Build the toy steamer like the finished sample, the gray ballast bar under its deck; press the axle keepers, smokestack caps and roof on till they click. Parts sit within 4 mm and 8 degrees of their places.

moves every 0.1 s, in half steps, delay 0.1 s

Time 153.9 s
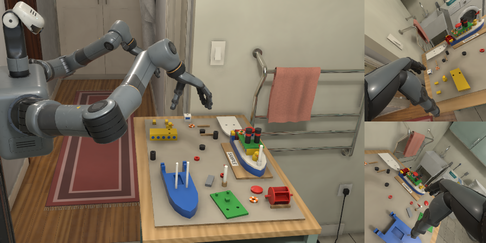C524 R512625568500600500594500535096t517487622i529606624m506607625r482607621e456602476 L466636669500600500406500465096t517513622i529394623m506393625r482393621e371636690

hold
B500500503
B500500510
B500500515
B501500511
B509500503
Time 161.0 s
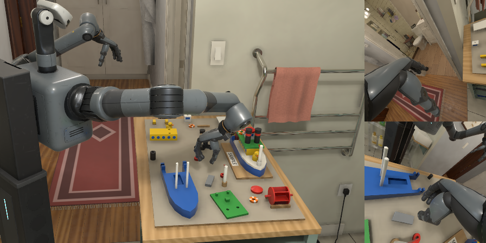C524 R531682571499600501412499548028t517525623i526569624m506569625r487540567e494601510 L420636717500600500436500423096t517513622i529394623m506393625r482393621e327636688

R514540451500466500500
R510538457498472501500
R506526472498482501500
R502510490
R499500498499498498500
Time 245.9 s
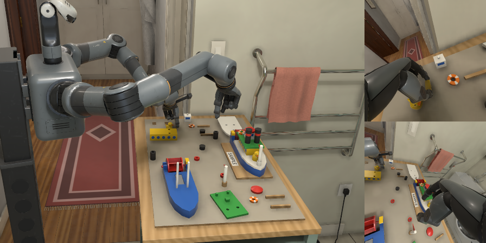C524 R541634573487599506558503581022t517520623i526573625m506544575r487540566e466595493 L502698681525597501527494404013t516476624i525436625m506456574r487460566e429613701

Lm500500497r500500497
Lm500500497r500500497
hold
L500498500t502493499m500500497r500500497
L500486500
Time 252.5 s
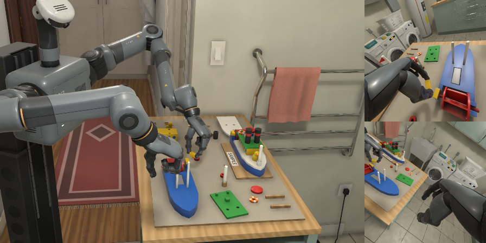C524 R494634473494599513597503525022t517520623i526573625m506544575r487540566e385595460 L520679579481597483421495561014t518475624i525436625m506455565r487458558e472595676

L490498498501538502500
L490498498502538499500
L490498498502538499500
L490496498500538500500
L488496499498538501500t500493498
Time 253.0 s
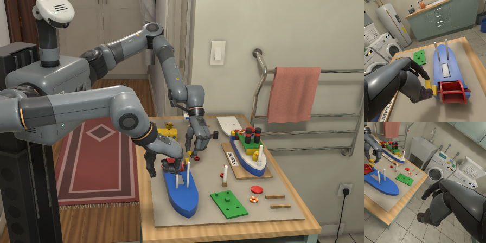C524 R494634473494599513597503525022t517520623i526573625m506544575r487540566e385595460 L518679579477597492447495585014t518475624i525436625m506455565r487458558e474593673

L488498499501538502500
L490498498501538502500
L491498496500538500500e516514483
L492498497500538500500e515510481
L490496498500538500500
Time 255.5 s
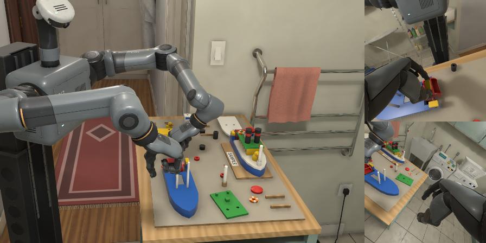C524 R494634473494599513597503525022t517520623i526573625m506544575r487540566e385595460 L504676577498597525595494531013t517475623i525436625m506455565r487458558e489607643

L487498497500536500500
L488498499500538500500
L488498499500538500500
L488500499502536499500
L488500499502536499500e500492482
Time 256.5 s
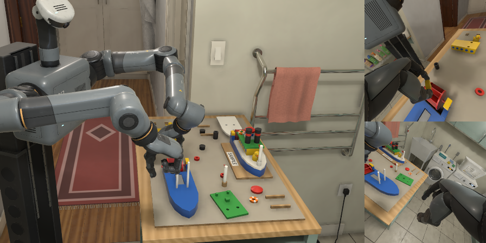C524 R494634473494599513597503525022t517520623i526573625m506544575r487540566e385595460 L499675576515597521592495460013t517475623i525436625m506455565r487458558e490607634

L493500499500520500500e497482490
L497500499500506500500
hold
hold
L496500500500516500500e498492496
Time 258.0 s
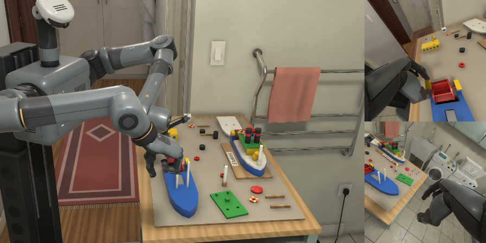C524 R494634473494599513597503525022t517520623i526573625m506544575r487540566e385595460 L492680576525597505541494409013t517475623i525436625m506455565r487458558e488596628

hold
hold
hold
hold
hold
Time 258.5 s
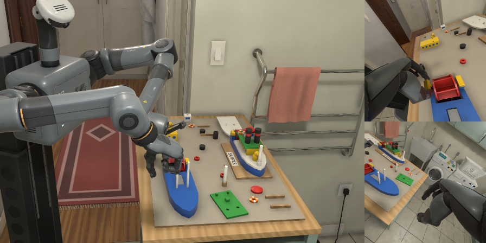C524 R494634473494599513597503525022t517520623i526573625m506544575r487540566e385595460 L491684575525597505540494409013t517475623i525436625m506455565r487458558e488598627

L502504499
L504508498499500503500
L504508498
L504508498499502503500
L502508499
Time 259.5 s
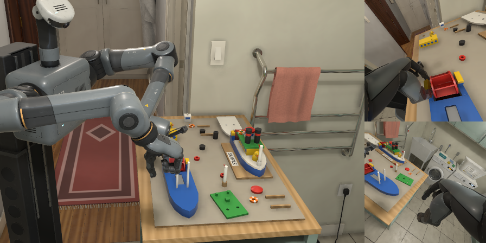C524 R494634473494599513597503525022t517520623i526573625m506544575r487540566e385595460 L492688575523597504540495408013t517475623i525436625m506455565r487458558e489601626

hold
Lt501497499i500503499
Lt500499500i500501500
Lt500501500i500499500
Lt500502500i500498500
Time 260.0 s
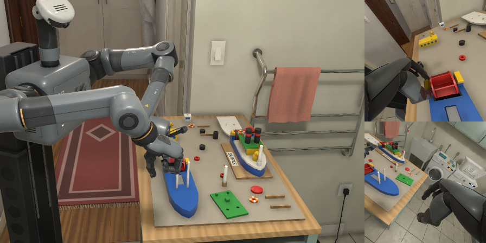C524 R494634473494599513597503525022t517520623i526573625m506544575r487540566e385595460 L492688575523597504540495408015t517476623i525435625m506455565r487458558e489601626

Lt500502500i500498500
Lt500503500i500497500
Lt500502500i500496500m500501502r500501502
Lt500500501m500501505r500501505
Li500498500m500501507r500501505
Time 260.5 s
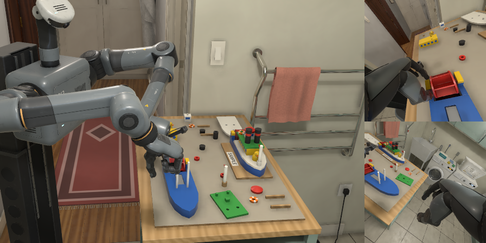C524 R494634473494599513597503525022t517520623i526573625m506544575r487540566e385595460 L492688575523597504540494408019t517479623i525431625m506455566r487458559e489601626

Lm500500506r500501505
Lm500500504r500501504
hold
L501492502499500507500m500500501
L503476501495500522500m500500501
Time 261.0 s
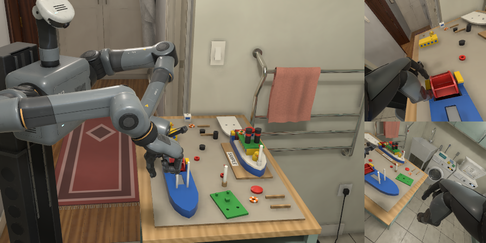C524 R494634473494599513597503525022t517520623i526573625m506544575r487540566e385595460 L492688575523597504540494408019t517478624i526429625m506456574r487460566e489601626

L503468505493500530500
L499470512493500530500e498488528
L491480522497500521500e498490528
L484496530500500509500e498496532
L484506526
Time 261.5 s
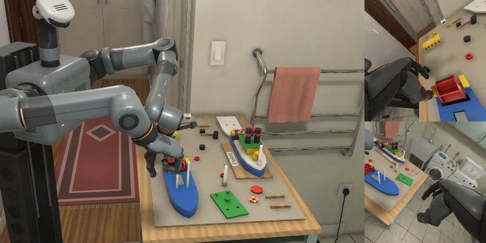C524 R494634473494599513597503525022t517520623i526573625m506544575r487540566e385595460 L490681578500600500540500408019t517478624i526429625m506456575r487460566e489599633

L493504513
hold
hold
L501502497499500503500
L501506497
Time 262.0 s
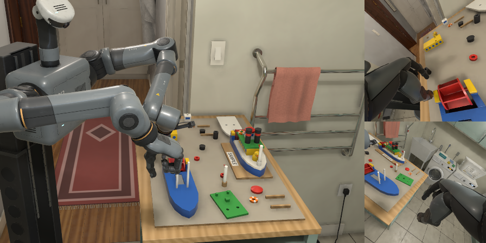C524 R494634473494599513597503525022t517520623i526573625m506544575r487540566e385595460 L489682581499600500540500408019t517478624i526429625m506456575r487460566e488599636

L502514499
L500520500
L500522500
L499528503t500501500
L499534503t500502500
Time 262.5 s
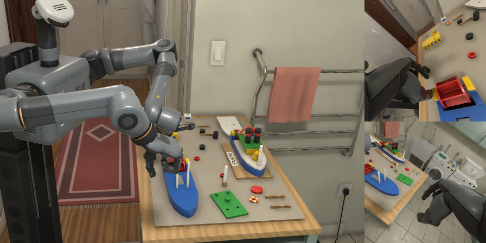C524 R493633473494599513597503525022t517520623i526573625m506544575r487540566e385595460 L489684580500600498540499408017t517476623i526429625m506456575r487460566e489600636

L500538504t500503500
L500538504t500504501
Lt500505502
L501524506
L501510506t500506502
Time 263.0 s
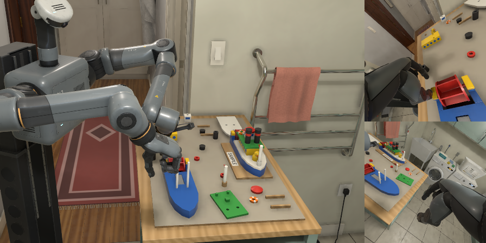C524 R493634473494599513597503525022t517520623i526573625m506544575r487540566e385595460 L489685580502600496540496408017t517476622i526429625m506456575r487460566e489601636

L500492504t500506502e499492489
L501478502
L499478498t500501500
Lt500497499
hold
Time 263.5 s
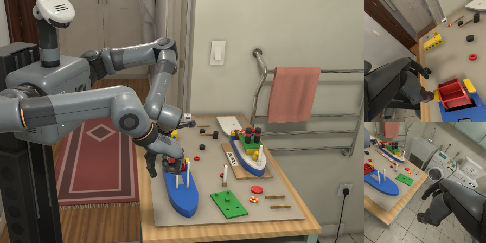C524 R494634473493599513597503525022t517520623i526573625m506544575r487540566e385595460 L489681581499600499540500408022t517481624i526429625m506456575r487460566e488599636

hold
L503500501
hold
hold
L501500502
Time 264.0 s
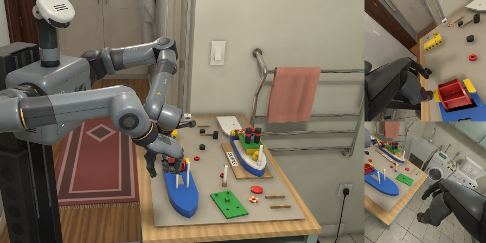C524 R494634473494599513597503525022t517520623i526573625m506544575r487540566e385595460 L489681581498600500540500408020t517479623i526429625m506456575r487460566e488599636

hold
hold
L500500500
hold
L497502499
L497508499
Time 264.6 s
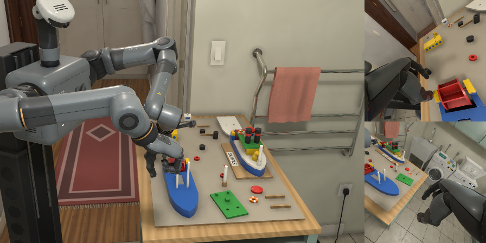C524 R494634473494599513597503525022t517520623i526573625m506544575r487540566e385595460 L489681581499600500540500408020t517479623i526429625m506456575r487460566e488599636

L498516501
L498524501
L498526501
L498526501
L499536503t500501501
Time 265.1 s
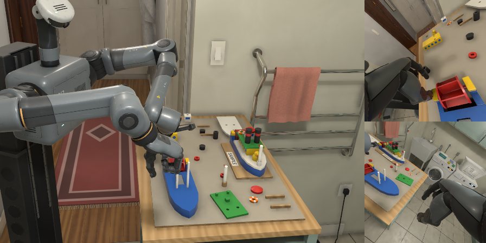C524 R494634473494599513597503525022t517520623i526573625m506544575r487540566e385595460 L489684580499600499540499408019t517478623i526429625m506456575r487460566e489600636

L500542504
L498544505504498504500t499503502
L499544507
L499536507t499505502
L499520507e502506486
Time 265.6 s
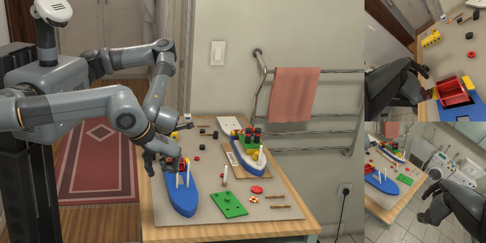C524 R493633473494599513597503525022t517520623i526573625m506544575r487540566e385595460 L489685580503600496541495409016t517475622i526429625m506456575r487460566e489601637

L501502506t499506503
L502484504
L500476500t499504501
L497482499t500499499
Lt500497499
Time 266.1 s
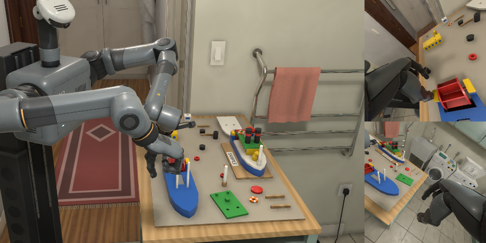C524 R494634473493599513597503525022t517520623i526573625m506544575r487540566e385595460 L489682581499600499541499409023t516482625i526429625m506456575r487460566e488599637

Lt501497499
hold
hold
hold
hold
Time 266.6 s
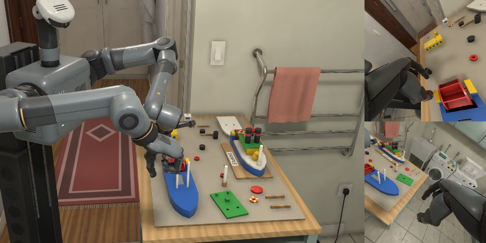C524 R494634473494599513597503525022t517520623i526573625m506544575r487540566e385595460 L489681581499600500541500409019t517478624i526429625m506456575r487460566e488599636

hold
L500502500
L500502500
hold
L499500498t500502500i500498500
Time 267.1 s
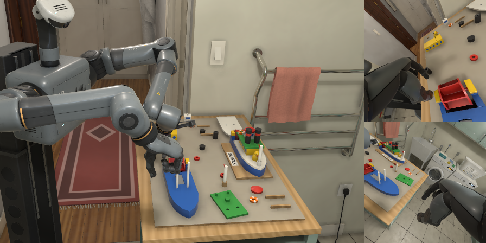C524 R494634473494599513597503525022t517520623i526573625m506544575r487540566e385595460 L489681581499600500541500409019t517478624i526429625m506456575r487460566e488599636

L506500486500504500500
L514504475500506500500
L515510472500504500500
L513516476500504500500
L507524487
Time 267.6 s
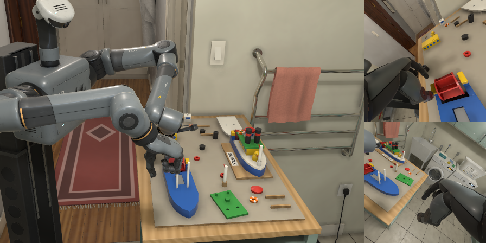C524 R494634473494599513597503525022t517520623i526573625m506544575r487540566e385595460 L491683575499600500538500407022t517480624i526427625m506456575r487460566e489601632

L502528499e501506488
L499518503e500502496
hold
hold
Lt500496500i500503500
Lt500494500i500505500
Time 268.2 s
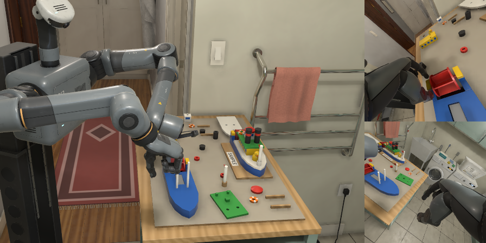C524 R494634473494599513597503525022t517520623i526573625m506544575r487540566e385595460 L492687575499600500537500407022t517480624i526427625m506456575r487460566e489603629

Li500505500
Lt500495500i500505500
Lt500496500i500505500
Lt500499500i500501500
Lt501496499i500505499m500500499r500500499
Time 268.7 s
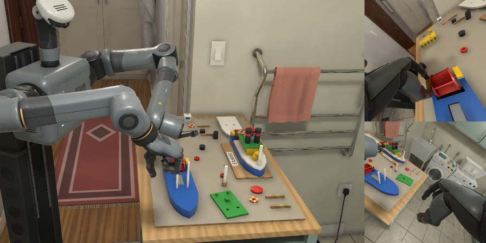C524 R494634473494599513597503525022t517520623i526573625m506544575r487540566e385595460 L492687575499600500537500407013t517474624i525433625m506456575r487460566e489603629

Lt501494498i500506498m500500497r500500497
Lt500492498i499508498
Lm500500497r500500497
Lt501493499m500500497r500500497
Lt502493499m500500497r500500497
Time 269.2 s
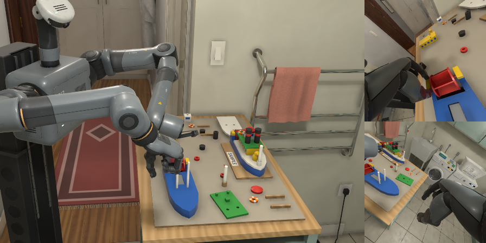C524 R494634473494599513597503525022t517520623i526573625m506544575r487540566e385595460 L492687575499600500537500407012t516473623i525434625m506456572r487460563e489603629

hold
Lm500500497r500499498
L496500500500496500500
L493500499500492500500
L495500498m500499498r500499499
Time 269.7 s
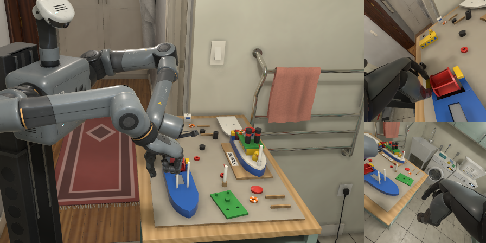C524 R494634473494599513597503525022t517520623i526573625m506544575r487540566e385595460 L492687575499600500538500408012t516473624i525434625m506456567r487459559e489603629

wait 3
Lt501496499i500504499
Lt500501500i500501500
Li500499500
Lt500501500i500498500
Lt500502500i500497500
Lt500503500i500497500
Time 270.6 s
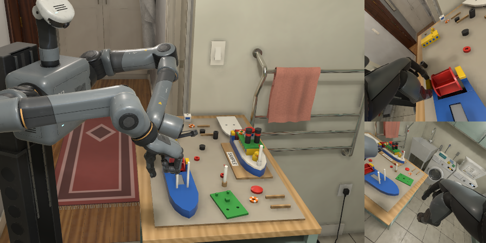C524 R494634473494599513597503525022t517520623i526573625m506544575r487540566e385595460 L491687574499600500540500408015t516475624i525433625m506455565r487458558e489603629

Lt500503500i500497500m500500502r500501501
Lt501502500m500501505r500501504
Lm500501507r500501505
Lm500500506r500501505
Lm500500504r500501504
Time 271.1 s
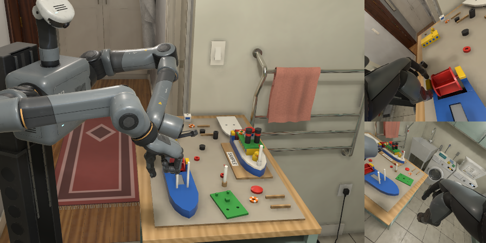C524 R494634473494599513597503525022t517520623i526573625m506544575r487540566e385595460 L491687574499600500540500408019t516478624i526429625m506456570r487459562e489603629

Lr500500503
Lm500500502
Lm500500501
L500490500
L500474500
